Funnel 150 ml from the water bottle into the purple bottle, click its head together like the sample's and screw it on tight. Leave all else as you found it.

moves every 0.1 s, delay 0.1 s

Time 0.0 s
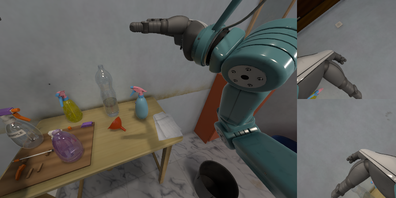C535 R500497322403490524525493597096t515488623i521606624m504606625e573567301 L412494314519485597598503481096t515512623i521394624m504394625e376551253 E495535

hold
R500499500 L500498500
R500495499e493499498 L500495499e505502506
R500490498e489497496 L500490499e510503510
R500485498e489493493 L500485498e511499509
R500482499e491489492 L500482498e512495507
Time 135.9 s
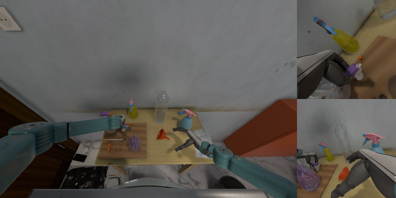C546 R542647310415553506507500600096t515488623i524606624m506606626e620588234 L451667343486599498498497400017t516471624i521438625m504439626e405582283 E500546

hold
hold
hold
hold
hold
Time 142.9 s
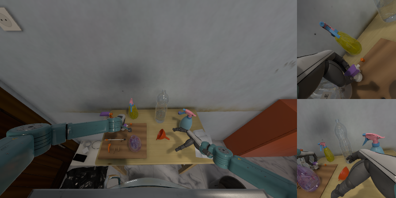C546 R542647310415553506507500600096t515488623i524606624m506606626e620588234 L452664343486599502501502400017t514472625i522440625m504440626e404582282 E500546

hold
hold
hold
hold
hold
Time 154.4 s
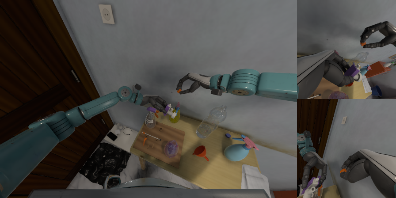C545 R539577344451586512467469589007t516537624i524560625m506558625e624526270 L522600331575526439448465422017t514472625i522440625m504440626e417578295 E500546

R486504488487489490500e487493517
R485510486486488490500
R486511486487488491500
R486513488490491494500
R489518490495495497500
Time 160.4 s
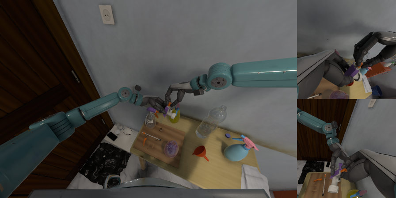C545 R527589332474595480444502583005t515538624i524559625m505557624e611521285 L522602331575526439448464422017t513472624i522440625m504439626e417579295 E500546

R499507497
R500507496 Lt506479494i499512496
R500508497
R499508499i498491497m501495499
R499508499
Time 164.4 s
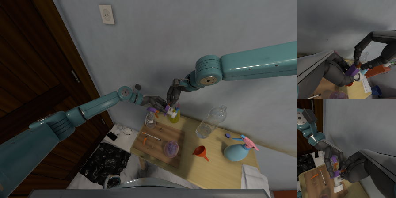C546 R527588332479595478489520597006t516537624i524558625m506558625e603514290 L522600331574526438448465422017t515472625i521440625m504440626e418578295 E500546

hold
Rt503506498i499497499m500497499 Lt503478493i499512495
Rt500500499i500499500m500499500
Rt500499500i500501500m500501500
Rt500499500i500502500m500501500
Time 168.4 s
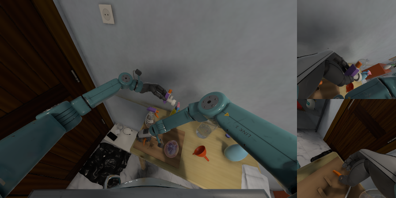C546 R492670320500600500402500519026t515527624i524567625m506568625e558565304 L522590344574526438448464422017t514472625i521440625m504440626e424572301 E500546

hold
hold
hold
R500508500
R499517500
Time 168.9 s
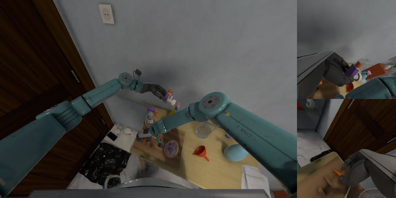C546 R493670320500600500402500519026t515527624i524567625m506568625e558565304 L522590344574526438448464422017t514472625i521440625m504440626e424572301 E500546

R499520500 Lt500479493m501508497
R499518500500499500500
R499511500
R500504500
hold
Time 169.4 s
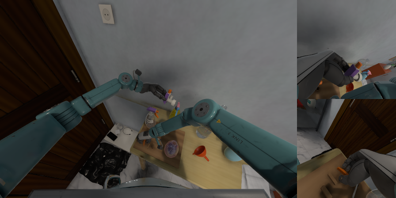C546 R492678320500600500402500518026t515527624i524567625m506568625e553571301 L522590344574526438448464422017t513472625i521440625m505439626e424572301 E500546

hold
hold
Rt500504500i500496500m500496500
hold
Rt500504500i500495500m500496500
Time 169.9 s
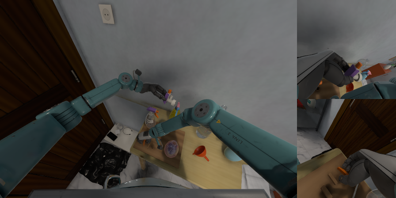C546 R492678320500600500402500518025t515527624i524566625m506567625e553571301 L522590344574526438448464422017t512472625i521440625m505439626e424572301 E500546

Rt500504500i500495500m501496500
Ri500495500m501496500
Rt500503500i500495500m500496500
Rt500504500i500495500m500495500
Ri500495500m500495500
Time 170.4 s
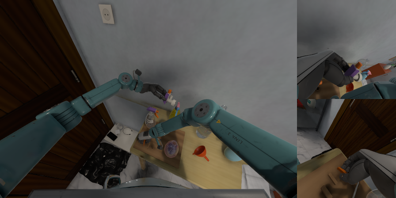C546 R492678320500600500402500518012t515533624i524559625m507561625e553571301 L522590344574526438448464422017t512472625i521440625m505439626e424572301 E500546

Rt500504500i500495500m500495500 Lt503479493
Rt500502500i500495500m500495500
Rt500502499i499498499m500499499
Rt500507497i498497498m499498498
Rt501512496i498496498m499497498
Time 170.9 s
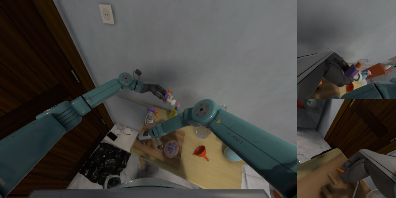C546 R492678320500600500402500518005t515535625i524553626m507555626e553571301 L522590344574526438448464422017t513472624i521440625m505439626e424572301 E500546

Rt501512496
R500492500i499495498m500496498 L502501502502498501500
R502477500501499499500t501510497i499493498m500495498 L507503507505495504500e500492502
R510467502505496496500 L513506512509491508500e502486506
R522465503512491491500 L519509516513487511500
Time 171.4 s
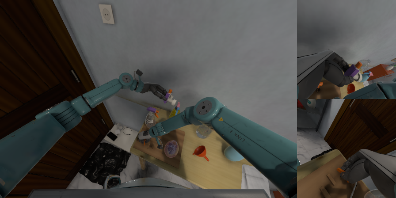C546 R493674320501600501402501518003t515537624i524554626m506556625e556568303 L523591345576530442451466420017t513472624i521440625m505439626e424571301 E500546

R532466503518486487500 L522511520516484514500
R537464505521483485500e540475503 L525511522518483515500
R540463506522483484500e540477499 L525511522518483515500
R541463505522483483500e540481495 L524510520518484514500
R541464505522483483500e541486491 L520508517515486512500
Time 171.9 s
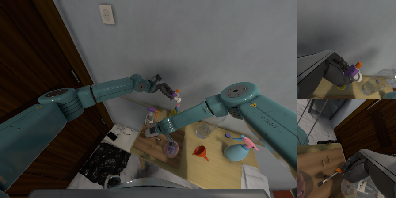C546 R510655324519592534402521497003t515537624i524553626m506556625e576556305 L535598356576560475482483403017t513472624i521440625m505439626e432560306 E500546

R541464505522482483500e541491487 L515507513511489509500
R542464505523482483500e541493483 L509505509507492505500
R543465506523483483500e540492481
R543465506523483483500e541494476 L501500501
R543466507523483483500e544498469
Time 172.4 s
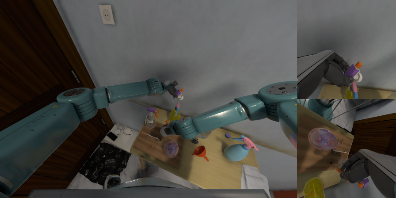C546 R532635328525562574417553483003t515537624i524553626m506556625e597550297 L541602363569572499499499400017t513472624i521440625m505439626e443561306 E500546

R542465510522483482500e542498465
R540465515520484481500e537493466
R535465523516486479500e526486475
R529466533512488477500e513483487
R523467539509491476500e503483498
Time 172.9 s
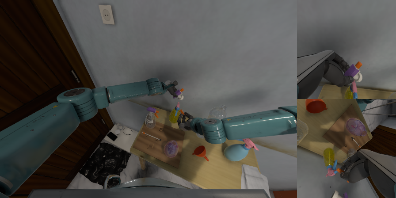C545 R553615336514524596445583487003t515537624i524553626m506556625e617546281 L541601363569572499499499400017t513472624i521440625m505439626e443561307 E500546

R521468542508492475500e496478506
R518469541507493476500e494480508
R516472538506494478500e494487507
R507483528504496484500
R493498515503498491500 L500500500t504479494i500511496m499509496
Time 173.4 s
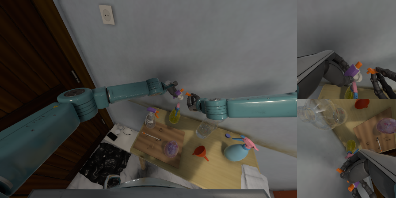C546 R564598356506507600486599494003t515537624i524553626m506556625e617537282 L541602363569572499499499400017t513472624i521440625m505439626e443561306 E500546

R487506506
hold
hold
hold
hold
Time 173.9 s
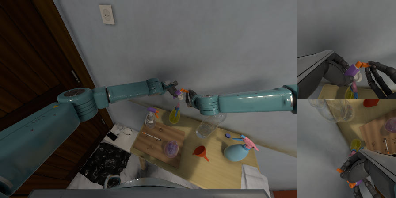C546 R561598360505504600494600497003t515537624i524553626m506556625e613537287 L542602363569572499499499400017t514472625i521440625m503440626e443561306 E500546

hold
hold
Lt501479493
hold
hold
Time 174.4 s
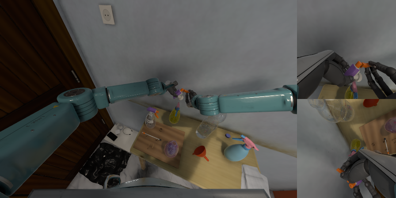C546 R561598360505504600494600497003t515537624i524553626m506556625e613537287 L541602363569572499499499400017t514472625i521440625m503440626e443561306 E500546

hold
R499502501497499502500
R499503501494499503500
R499503501493499504500
R498504501493499504500
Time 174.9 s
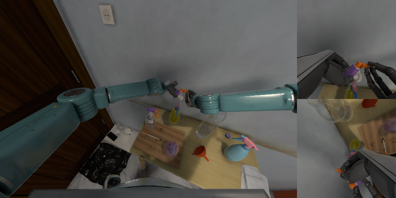C546 R560599361504508600492599492003t515537624i524553626m506556625e613537287 L541602363569572499499499400017t514472624i521440625m503440626e443561306 E500546

R498503501
R498502500
R499502500
R499502501
R499501501
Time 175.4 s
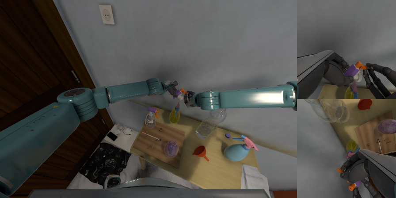C546 R560600361502514599489598486003t515537624i524553626m506556625e613536287 L541602363569572499499499400017t514472624i521440625m503440626e443561306 E500546

R498500499
hold
R500500498t502510497i498493497
hold
R501501500
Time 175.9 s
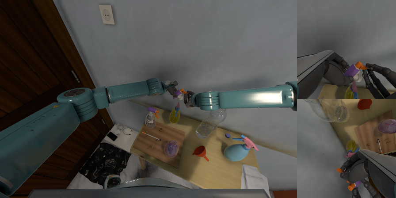C546 R559601361502514599489598486003t515536624i524553626m506555625e612536287 L541602363569572499499499400017t514472624i521440625m503440626e443561306 E500546

R501501501
R501501501
R499502500
R498502500
R497502500
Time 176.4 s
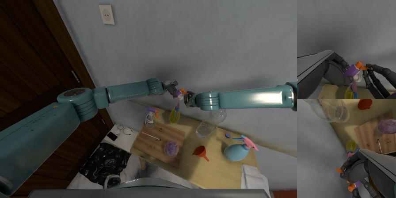C546 R559601361502514599489598486003t516536624i524553626m506555625e612536287 L541602363569572499499499400017t514472624i521440625m503440626e443561306 E500546

R498502500
hold
hold
hold
hold
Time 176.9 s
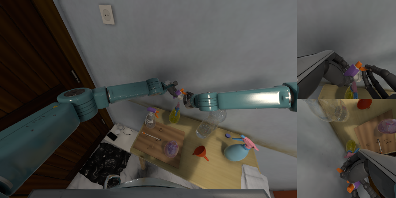C546 R559602361502514599488598486003t516536624i524553626m506555625e612537287 L541602363569572499499499400017t514472624i521440625m503440626e443561306 E500546

Lt500479494
hold
Rt500510497m500497498
hold
hold
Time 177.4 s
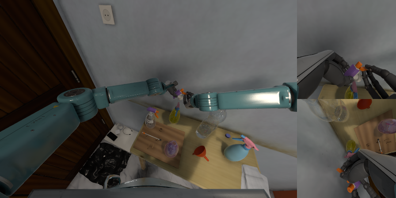C546 R559602361502514599489598486003t516536624i524553626m506555625e612537287 L541602363569572499499499400017t513472625i521440625m503440626e443561306 E500546

R499500500499502496500
R498499499499503493500
R498500500500503493500
R499500500500501495500
R499501500
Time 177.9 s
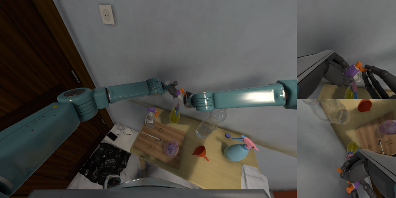C546 R558602360506514599495599486003t515536624i524553626m507555624e609536290 L541602363569572499500499400017t513472625i521440625m503440626e443561306 E500546

R499501500500500498500
hold
hold
hold
hold
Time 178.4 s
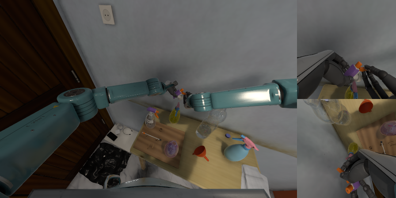C546 R558602360507514599498599486003t516536624i524554626m507555624e607536291 L541602363569572499500499400017t513472625i521440625m503440626e443561306 E500546

hold
R500500500t500505499i499496499m500499500
Rt499500500i500499500m500499500
Rt500499500i500501500m500501500
Rt500498500i500501500m500502500
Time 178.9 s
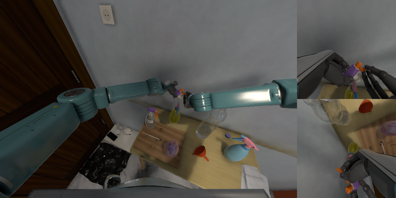C546 R558602360507514599498599486005t516536624i524554626m507555625e607536291 L541602363569572499500499400017t513472625i521440625m503440626e443561306 E500546

R500500500t500498500i500502500m500503500
Rt500497500i500503500m500503500
Rt500495500i500508499m500505500
Rt500497500m500505500
hold
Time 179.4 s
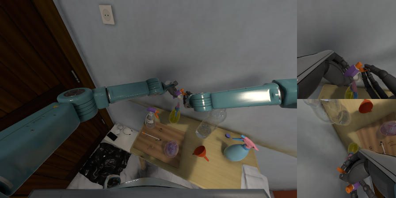C546 R558602360507514599498599486013t516532624i524559626m507559625e607536291 L541602363569572499499499400017t513472625i521440625m503440626e443561306 E500546

Ri500502500
R499499494m500502501
R499498483500500501500 Lt502479493
R497497480501500504500
R495499486502500510500
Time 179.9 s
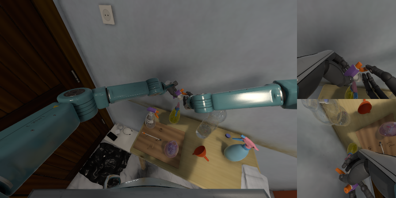C546 R558602357507514599498599486019t516530624i524564625m507563625e609536290 L541602363569572499499499400017t513472625i521440625m503440626e443561306 E500546

R493502494503500515500
R491503498504500518500
R490503499504500519500
R491503499504500520500
R491503498504500519500
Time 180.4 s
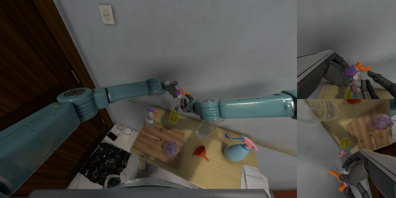C546 R553602353504510599472596492019t516530624i524564625m507564625e614542285 L541602363569572499499499400017t513472624i521440625m503439626e443561306 E500546

R491503498504499519500
R492502499504499517500
R493502499504500515500
R495502499503500510500
R498501499501500505500
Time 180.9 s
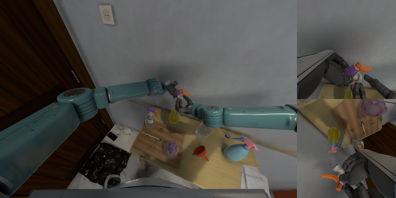C546 R549603353502503600443582498019t516530624i524564625m507564625e618550279 L541602363569572499499499400017t513472624i521440625m503439626e443561306 E500546

hold
hold
hold
Rt500499500i500502501m500499499
Rt499490502i499512503m499492494
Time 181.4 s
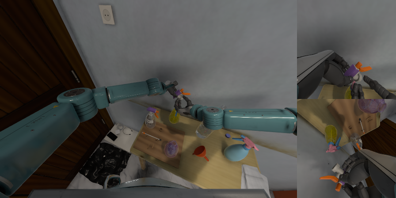C546 R549603353502503600440580499019t516530624i524564625m507564625e619551278 L541602363569572499499499400017t513472624i521440625m503439626e443561306 E500546

Rt499476502i496527502m498482477
Rt500465499i493535498m499483462
Rt500468497i493529496m500491461
Ri495516496m501498477 Lt503479494i499512496
Rt500491498m501500489
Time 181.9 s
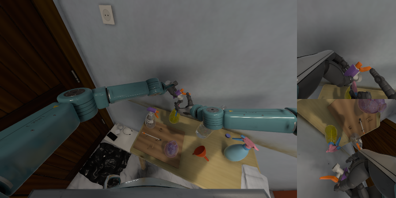C546 R549603353502503600440580499060t515497625i518600626m505544587e619551278 L541602363569572499499499400017t513472624i521440625m503439626e443561306 E500546

Rm501499494
hold
R500500504t500505501i499495501m500500498
R500501509t500510501i499489501
R499501513500501500500t500512501i499487501
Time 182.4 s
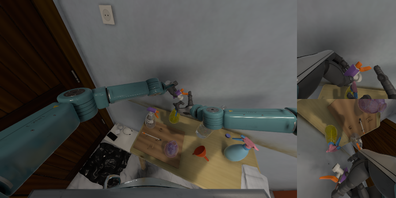C546 R549603353502503600440580499069t515489623i516603625m506543574e619551278 L541602363569572499499499400017t513472624i521440625m503440626e443561306 E500546

R500500514500502500500t500513500e493497509
R500500514t500512500i500491499
R500501514501501500500t500502500i500499500
R500501511t500506500i500493500m500500498
R500500505500501500500t500504500i500497500m500500501
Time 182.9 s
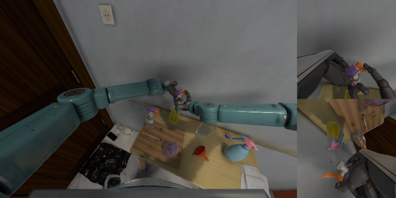C546 R549604360504502600440580501044t515507624i515587625m506544574e616551282 L541602363569572499499499400017t513472624i521440625m503440626e443561306 E500546

Rt500503500m500499500
Rt501508500i501493500m500500499
Rt501500500i500499500m500500501
Rt500507499i500492499m500500499
Rt500502500i500497500m500500501
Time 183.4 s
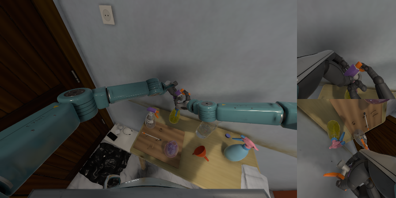C545 R549604362504502600440580501034t516513625i515580626m506543573e615551282 L541602363569572499499499400017t513472624i521440625m503440626e443561306 E500546

Rt499504500i500495500
Rt500499500i500501500
Rt501517498i502482497m500500499
Rt503536490i505465489m500500497
Rt505549480i507453478
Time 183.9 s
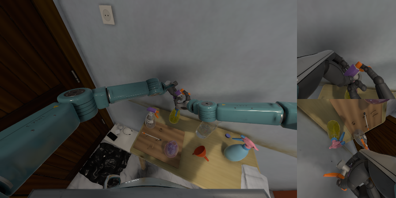C546 R549604362504502600440580501029t515516624i515576625m506543574e615551282 L541602363569572499499499400017t513472624i521440625m503440626e443561306 E500546

Rm500500497
Rt506550478i504452476m500500497
Rt506549478m500500497
Rt506548478i507451475m500500497
Rm500500497
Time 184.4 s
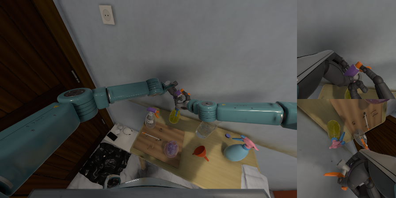C546 R549604362504502600440580501025t515520624i516575625m506544569e615551282 L541602363569572499499499400017t513472625i521440625m503440626e443561306 E500546

Rm500500497
Rt506547479m500500497
Rm500500497
Rm500501498
hold
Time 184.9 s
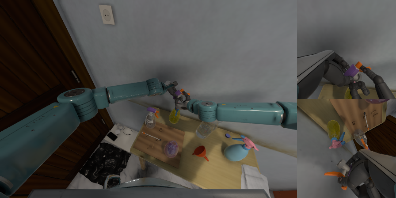C546 R549604362504502600440580501024t515521624i516575625m506544564e615551282 L541602363569572499499499400017t513472625i521440625m503440626e443561306 E500546

Rm500501499 Lt501479493
hold
hold
hold
hold
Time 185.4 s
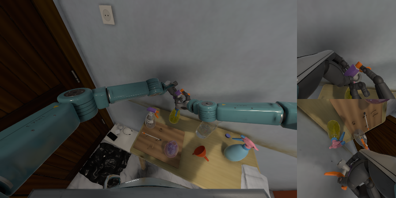C546 R549604362504502600440580501025t516521624i515575625m506545563e615551282 L541602363569572499499499400017t513472624i521440625m503440626e443561306 E500546

hold
hold
hold
hold
hold
